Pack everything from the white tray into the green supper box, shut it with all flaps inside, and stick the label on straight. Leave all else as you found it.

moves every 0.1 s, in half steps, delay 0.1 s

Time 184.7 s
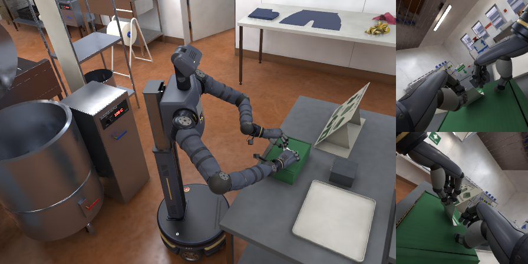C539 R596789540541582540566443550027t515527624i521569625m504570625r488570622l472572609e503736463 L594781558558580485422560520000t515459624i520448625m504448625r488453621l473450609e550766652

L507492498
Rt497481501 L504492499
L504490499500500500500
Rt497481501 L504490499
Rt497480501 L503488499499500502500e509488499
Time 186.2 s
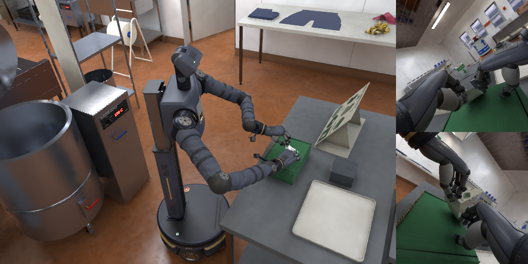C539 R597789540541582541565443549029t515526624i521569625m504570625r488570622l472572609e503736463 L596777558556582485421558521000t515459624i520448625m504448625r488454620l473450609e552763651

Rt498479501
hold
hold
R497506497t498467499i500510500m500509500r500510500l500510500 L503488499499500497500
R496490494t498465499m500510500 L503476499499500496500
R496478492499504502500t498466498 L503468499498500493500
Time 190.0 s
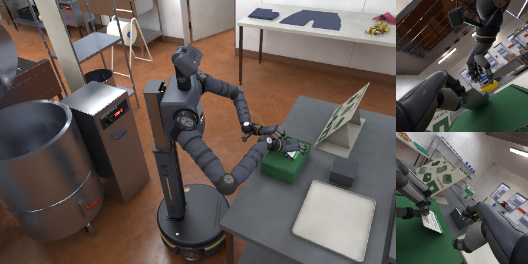C539 R604778541542591508589458516051t515514625i521579625m504580625r488580622l472582609e510747470 L594780565572550451459587528000t515459624i520448625m504448625r488454620l473450609e543768676

R519512525 L489530509
R521514526 L489526507e493506502
R519514525 L492524506
R517512525 L497518503
R516508522 L497510501502498501500
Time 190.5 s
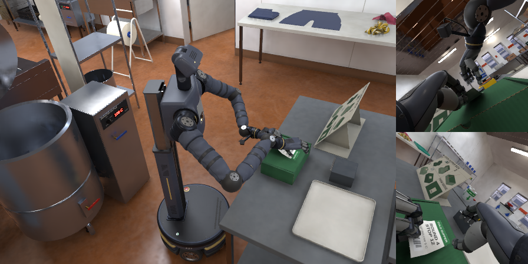C539 R609782548541591508589458516051t515514625i521579625m504580625r488580622l472582609e516750477 L591787567572550451459587528000t515459624i520448625m505448625r488454620l473450609e540770677

R510506514
R504502506 L498498499500500500500
Li500508497m500507496
hold
hold
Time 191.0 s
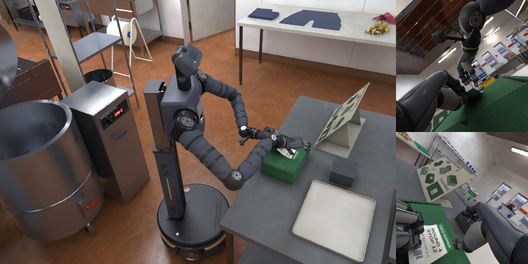C539 R612783550542591508589458516051t515514625i521579625m504580625r488580622l472582609e518752480 L591788567572550452459587529000t515459624i521448625m504449625r488454620l473450609e539771677

hold
L500500500500502500500
R499502502 L500500500500504500500
R506508508 L500500500500504500500
R511516517 L500500500500504500500
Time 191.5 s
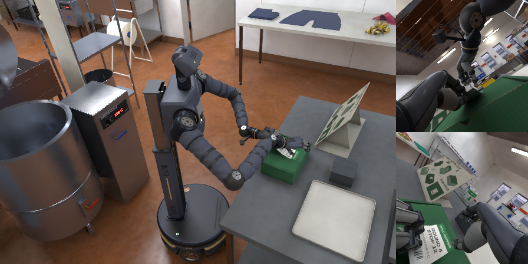C539 R612783551542591508589458516051t515514625i521579625m504580625r488580622l472582609e518752480 L591788567571550451459587529000t515459624i521448625m504449624r488454620l473450609e539771678

R512518519
R513518517
R506516513
R501514504
R500514500
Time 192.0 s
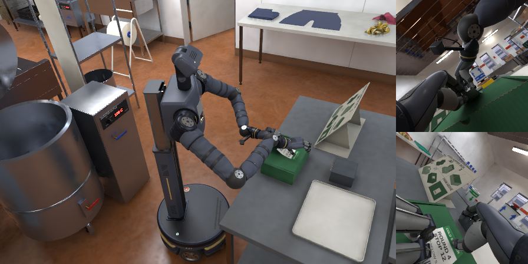C539 R614788555542591508589458516051t515514625i521579625m504580625r488580622l472582609e521755484 L591788567570550450460587530000t515459624i521448625m504449624r488454620l473450609e540770678

R500516500
hold
hold
hold
Rt501497500
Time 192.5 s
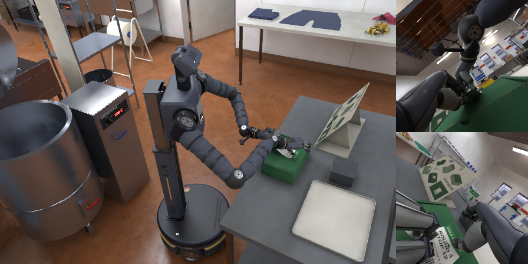C539 R614788555541591508589458516049t514516624i521579625m504580625r488580622l472582609e521755485 L591788567571550450460587530000t515459624i521448625m504449624r488454620l473450609e540770678

Lt501487495m500506497
L502502501
Rt502496501
hold
hold
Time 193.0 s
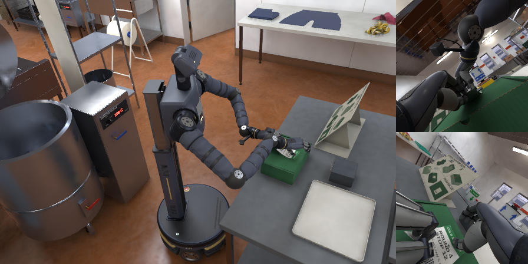C539 R614789555541591508589458516049t514516624i521579625m504580625r488580622l472582609e521755485 L591788567571550450460587530000t515459624i521448625m503449624r488454620l473450609e540770678

R503512499t502496501 Lt501494498i500504499m501503499
R503510499t502495501 Lt500500501i500501500m500501500
R503508499 Lt500502500i500498500m500498500r500498500l500498500
R503506499 Lt500503500i500497500m499497500r500497500l500497500
L502500501t500503499i500495499m500496499r500495500l500495500
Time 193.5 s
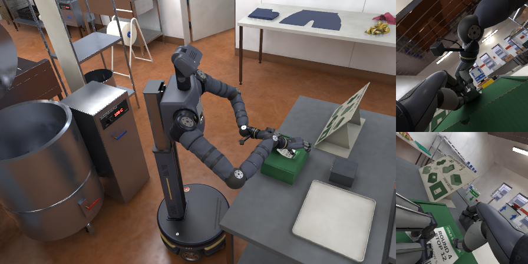C539 R614788555541591508589458516050t515515625i521579625m504580625r488580622l472582609e521755485 L591788567570550450460587530000t515461625i521448625m503448625r488453620l473450609e539770678

L499496502t500508500i500492500m500491500r500492500l500488500
Rt501496500 Lt500512500i500490501m501489501r500488500l500485500
L499496504t500512499i500492501
Lt499509499i500495500r499489501l500493500
Lt499505499i500498500
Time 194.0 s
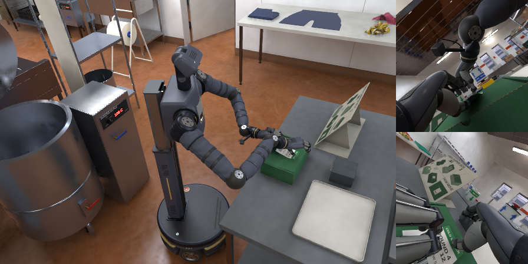C539 R615788555541591508589458516051t516513625i521579625m504580625r488580622l472582609e521755485 L591787568571550450460587530023t516474624i521436626m504436625r488440620l473434609e539770678

L497498501m500499500
Rt499497499 Lt499500500
L497500501t499499500
R498508499499494497500t499498499 Lt499498500
R497506501499488496500t498498500 Lt499497500
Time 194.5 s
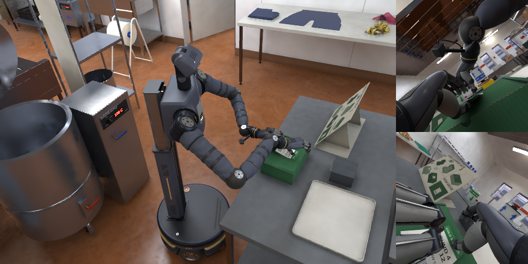C539 R615788555542591508589458517052t516513624i521579625m504580625r488580622l472582609e521755485 L591787568571550450460587530027t515476624i521435626m504435625r487434621l473432609e539770679

R496504501502480494500 L500500500504500506500t499497500
R496504501502474494500 L501500498508500513500t499497500
R496504501503472492500t499497501 L503498497511498518500
R497504501503474492500 L505498498512496519500t500498500
R498504499502480494500 L505498498512498519500e523474495
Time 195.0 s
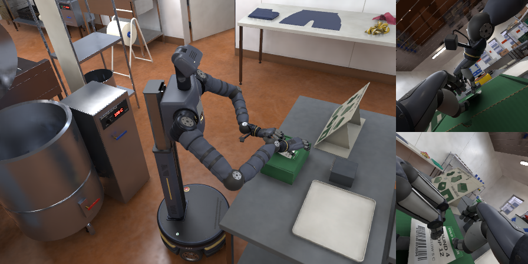C539 R613788557544588519581452535049t515515624i521579625m504580625r488580622l472582609e518753480 L591787568565560454451580535023t514473624i521435626m504435625r487434621l473432609e541768679

R499504497501486496500 L503500497512500519500
L503500497513500517500
R501504498 L503500497513500517500t500500501
Rt498495500 L503500497512500519500t501500501
L503500497512500519500
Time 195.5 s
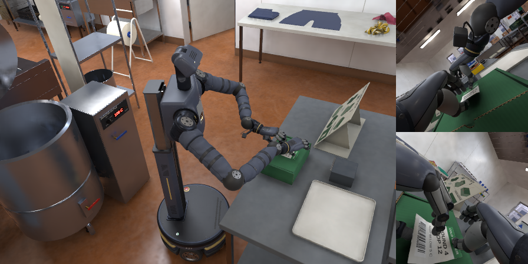C539 R613788557544587523577450541049t516515624i521579625m504580625r488580622l472582609e518750478 L591788567555574462439567543022t514472624i521435626m504435625r487434621l473432609e547761677

L505500498512500519500e525464489
L505500498512500519500
L505500498511500517500
R501504498500500500500t498495500 L503500497509500511500
L503500499504500506500
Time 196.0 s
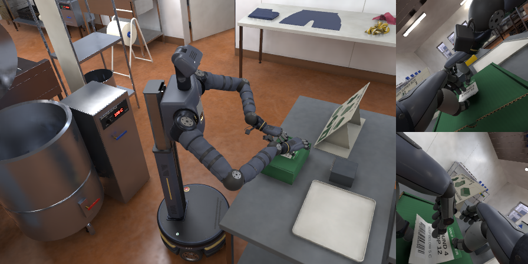C539 R613788557544587523577450541050t515515624i521579625m504580625r488580622l472582609e518750478 L592788567540587472429549550022t515472625i521435626m504435625r487434621l473432609e553753674

Rt498494500 L500500500501500503500
L500500500
hold
hold
Rt497494501
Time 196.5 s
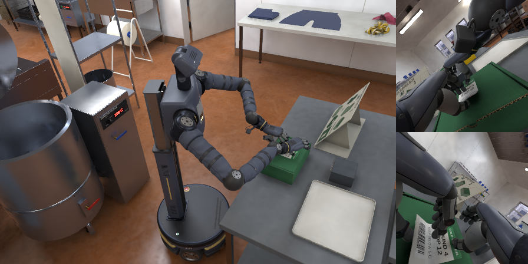C539 R613788557544587523577450541050t515514624i521579625m504580625r488580622l472582609e518750478 L592788567538588473428547550022t515472625i521435626m504435625r487434621l473432609e554751673

L497500501
L494500504499500497500
L491500508498500495500
L489498509497500497500
Rt498494499 L489498507497500497500
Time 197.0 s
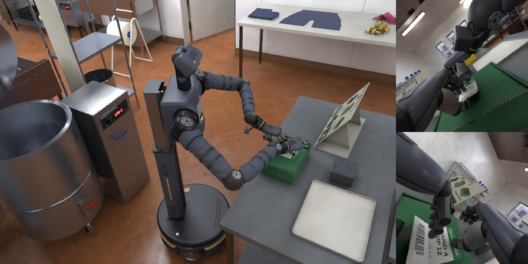C539 R613787557544587523577450541050t515514625i521579625m504580625r488580622l472582609e518750478 L590788568541587472429549550022t515472625i521435626m504435625r487434621l473432609e553752675

L492500506497500497500
L492500504499500497500
hold
hold
Rt498495500
hold
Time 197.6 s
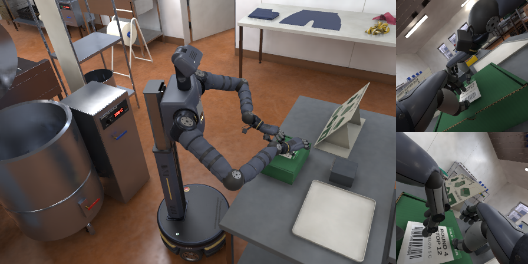C539 R613788557544587523577450541051t515514624i521579625m504580625r488580622l472582609e518750478 L588788569542586471430552549022t515472625i521435626m504435625r487434621l473432609e551754677

R498496495 Lt500497499i500501500m500501500r500504500l500504500
R494478492e498476487 Lt500491498i500504499m500502499
R480472478501498498500t500498500 L500500500497502497500t500497499i500501500m500501500
R456482455501496498500t501503500 L497498501492506491500t500493498i500504499m500502499
R439494439503494499500t502504500 L497496503489510483500t501489496i499506498m500503499
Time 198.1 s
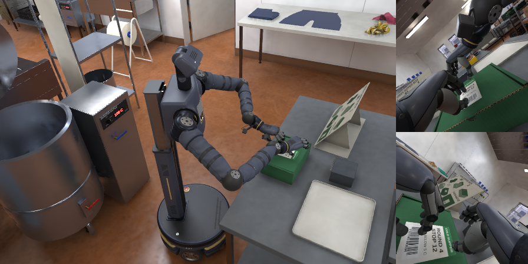C539 R610784553544586524576450541055t513510624i521579625m504580625r488580622l472582609e516746475 L589788569543584468431554549015t515466624i521437625m504436625r487438621l473436609e551754677

R434498433503494497500 L497496503482512479500t501486496i499508498m500504499e474522527
R444506443501494496500t501502500 L506498496480514478500
R459516460 L522500486484514480500t499509503i500496501m500498501
R478522478t500501500 L543500473490510486500t499513504i501495502m500499501
R493524489 L567502458496504494500e520506454
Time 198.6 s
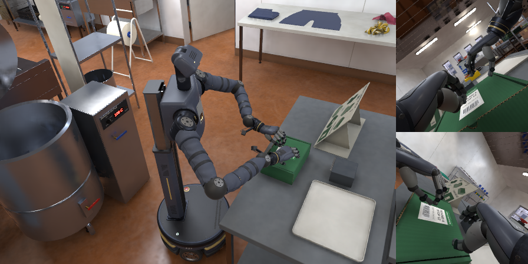C539 R595785539546585526573447544051t515513624i521579625m504580625r488580622l472582609e498743463 L592787566553570451449572547004t515459622i520442624m504438624r487438621l473436609e545760682

R499522496 L580502451e531496441
R500518500 L576502452e527496440
R500516500 L555508464e516502453
R504516501 L529522484e501514473
Rt500496501 L503528503e491518497
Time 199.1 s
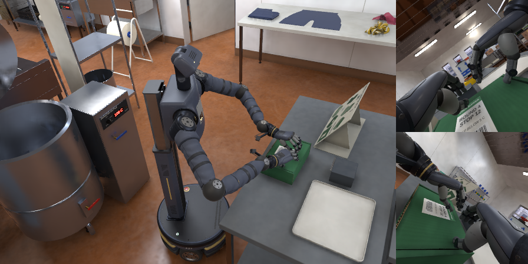C539 R594788538545585527573447544047t515518624i521579625m504580625r488580622l472582609e496745462 L609788555553568450450573547014t515468624i521438626m504438625r487438621l473436609e551761668

Rt500494501 L483518513e487514513
Rt500493501 L472512520e486510523
Rt500492501 L467508522t500504501e486506529
Rt500491501 L466508524t500506502e486504529
L464506524t500507502e486504529
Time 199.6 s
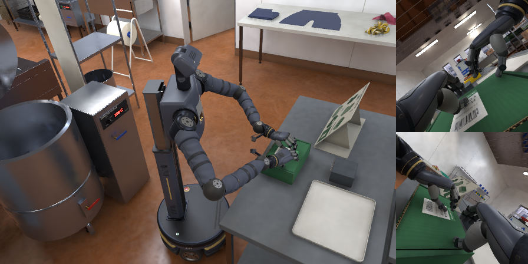C539 R594788538545585526573448544046t515518624i521579625m504580625r488580622l472582609e497745462 L603791559554568450450573546010t515463623i521438626m504438625r487438621l473436609e547764672

R504514501t500490501 L464506524e484504528
Rt500490501 L466508524t499508502e484504528
Rt501489501 L467508522t499509502e484502528
Rt501488501 L469506521t499510502e485502525
L478506516t499511502e487502519
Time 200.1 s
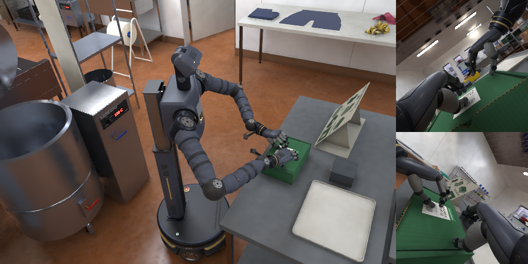C539 R594788538545585526573448544047t515518624i521579625m504580625r488580622l472582609e497745462 L593791566554568450450574546010t515464624i521438626m504438625r487438621l473436609e543765679

R504516501502500501500t501487500 L489508507t500511502e493502508
Lt500511502e497500501
Rt501487500 Lt500512502
R502516501t501486500
L504498499t500513503
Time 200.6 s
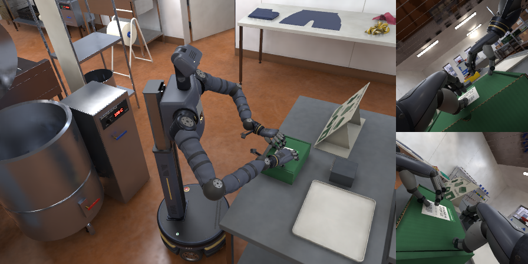C539 R594788538545585527573447544048t515516624i521579625m504580625r488580622l472582609e497744463 L591791567554568450451574546012t515465624i521438626m504438625r487438621l473436609e542765682

L511482493
Rt502486501 L526476473t500511502
Rt502485501 L550484445e536490445
L564494429t500495499e538494426
L564500429t500491498e532496424
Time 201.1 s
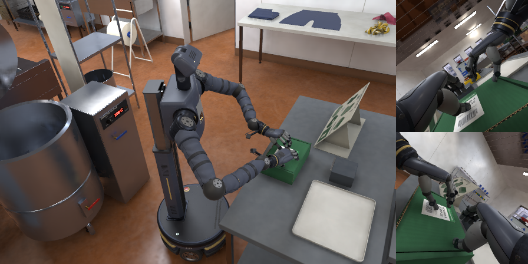C539 R595788539545585527573447544049t514516625i521579625m504580625r488580622l472582609e497745463 L598787559554568450450573547024t515478626i521438626m504438625r487438621l473436609e547762675

Rt502484500 L549508449t500491498e518502441
L523522476e500512468
L498526499e491516495
Rt502483499 L480518514t500499500e487514514
L469512521500498500500e485512525
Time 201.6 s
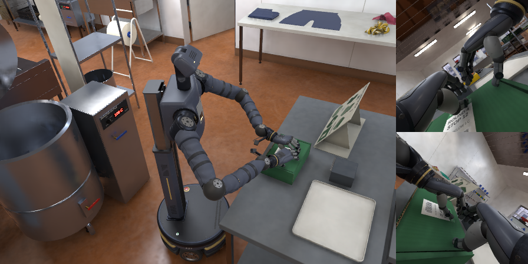C539 R595788538545585527573447544049t515516625i521579625m504580625r488580622l472582609e497744462 L606790550553568450450573547013t515466624i521438626m504438625r487438621l473436609e550764663

L464508524e486508529
Rt502483499 L461506522t500506502e485506531
L462506525t500507502e485506531
L462506525t500508502e485506531
Rt502483500 L462506525t500509502e483504530
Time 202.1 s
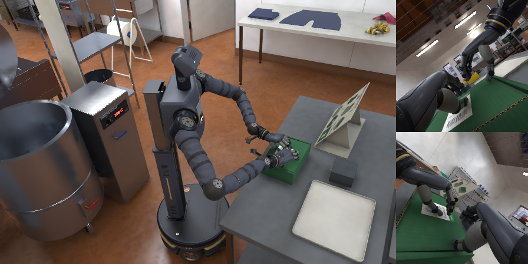C539 R595788538545585527573447544050t515515624i521579625m504580625r488580622l472582609e497745463 L595791557554568450450574546010t515463623i521438626m504438625r487438621l473436609e546766671

L464504524e484502528
Rt503484500 L467500522t499510502e486500527
Rt503485500 L484492516t499510502
L517480506
Rt503486499 L554478497
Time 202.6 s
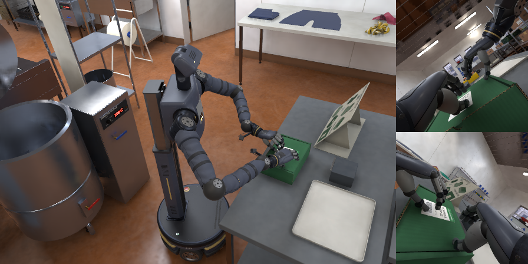C539 R595788538546585527572447544050t515515624i521579625m504580625r488580622l472582609e497745463 L588789562554568450450573546018t515471625i521438626m504438625r487438621l473436609e543766678

L585488493t500498500e527474484
Rt503486500 L598496491t500494499e527478476
Rt503487500 L596498491e522484472
Rt503488500 L572508495e511496474
Rt503488500 L534524499e497512484
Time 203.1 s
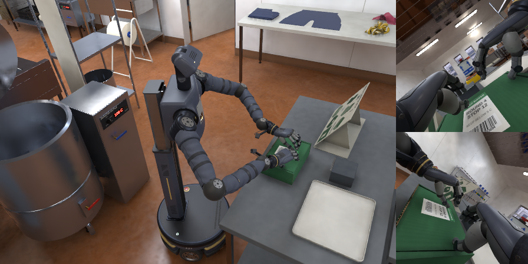C539 R595788538545585527573447544049t515515623i521579625m504580625r488580622l472582609e497745462 L611787560554568451450573546016t515469625i521438626m504438625r487438621l473436609e549760672

Rt503489500 L502528505
Rt502490501 L480518514
Rt503491501 L468512521
L462508525t500505501
Rt503491501 L460506524t500507501
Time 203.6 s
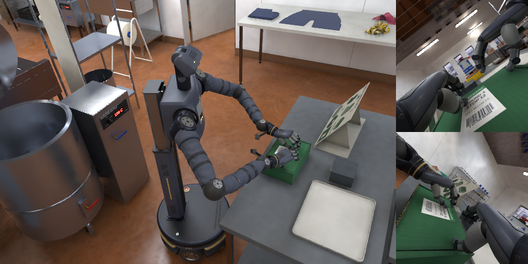C539 R595788538545585527573447544049t516516623i521579625m504580625r488580622l472582609e497745463 L608791563554568450450573546009t515463623i521438626m504438625r487438621l473436609e547763673

Rt503491501 L462506525t500508502
Rt503492501 L462506525t500508502e485500533
L462506525t500509502e485498533
L462506525t500510502e481500530
Rt502490501 L464508524t500510502e480500527
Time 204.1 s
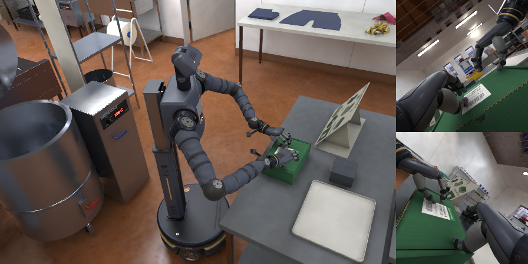C539 R595789538545585527573447544048t516517623i521579625m504580625r488580622l472582609e497745462 L598791570554568450450574546011t515464623i521438626m504438625r487438621l473436609e542764682

L475508517t500510502
L489508509t500511502
hold
Rt502490502 Lt500512502
hold
R501500503t502489502 L499494502t500523502i500491500m500491501r500491500l500491500
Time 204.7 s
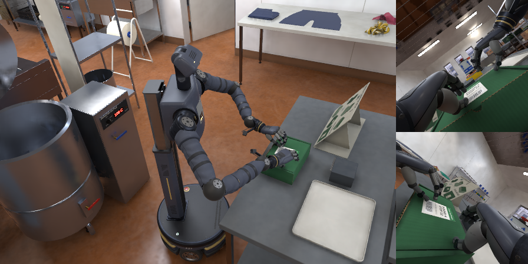C539 R595788538545585527573447544048t515517623i521579625m504580625r488580622l472582609e497745463 L593791573554568450450574546012t515465623i521438626m504438625r487438621l473436609e539764686

R500476500 L501468503t500528501i500488500m500488500r500489500l500490500
R498446489500504500500 L505446516t500527500r500489500l500490500
R489424471501512498500t499501500 L507432541t499515499e505446542
R480420455500522500500t498506499 L510432565t499495500e493436559
R476428439500528500500t498507499 L513444580t500487500
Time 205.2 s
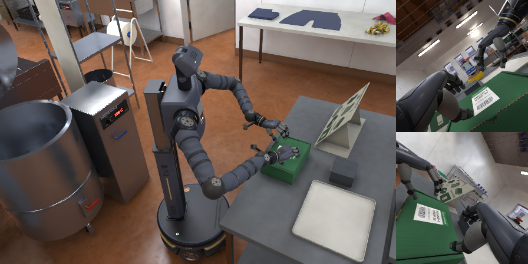C539 R594778535546585525575447541058t517507625i521579625m504580625r488580622l472582609e494739460 L595780577554568451450573546052t515494624i521427626m504427625r487426621l473425610e541756691

R480442440500528500500 L516456588t500487500
R486460455500522500500 L518460591
R492476474500512500500 L518466578
R498492489 L512474557
L507484534
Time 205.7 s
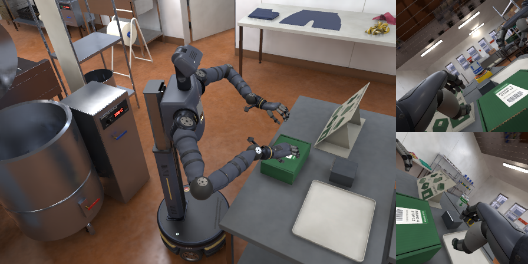C539 R589764522551585515581447524051t515514624i521579625m504580625r488580622l472582609e484733455 L599768599554568451450573546039t515481625i521426626m504426625r487426621l473425609e531743709

L504494514
hold
hold
hold
hold
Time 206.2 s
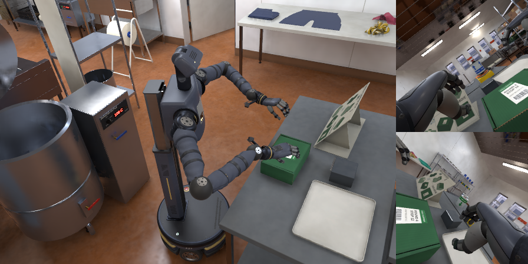C539 R589764521550585515582447524051t515514624i521579625m504580625r488580622l472582609e484733455 L600765605554568450450573546039t515480624i521426626m504426625r487426621l473425609e528740712

hold
hold
hold
hold
hold
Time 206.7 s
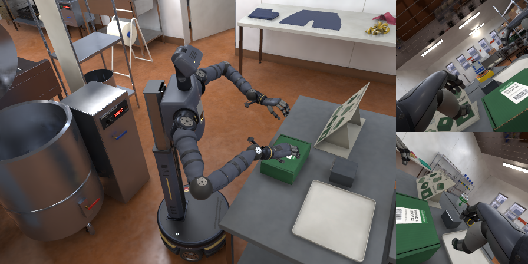C539 R589764521550585515582447524051t515514624i521579625m504580625r488580622l472582609e484733455 L600766605554568451450573546039t515480624i521426626m504426625r487426621l473425609e528740712

done
